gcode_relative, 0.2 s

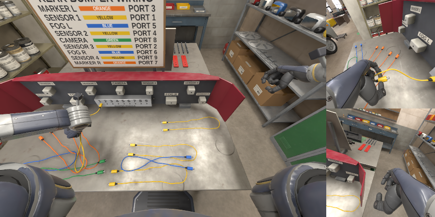R 487 -438 1100, 6 37 -93, 99 -16 0, 14, tips 17 26 106, 17 68 107, 6 43 74, -10 41 65, -21 40 59. L 396 406 907, 38 0 -93, 20 -98 8, 2, tips 17 -34 106, 22 -58 109, 6 -45 62, -10 -43 56, -22 -42 51. Base. Head 0 52. Camera 108 0 1434, 61 0 -79, 0 -100 0

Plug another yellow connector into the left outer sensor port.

T1 G91 G1 X0.0 Y0.0 Z0.0 A0.0 B0.0 C0.0 S14.9
T2 G91 G1 X11.8 Y47.0 Z14.6 A-1.9 B-0.3 C-2.1 S0.0
T2 M100 (thumb) 0.1 0.9 0.5
T2 M100 (index) -0.5 -1.0 0.6
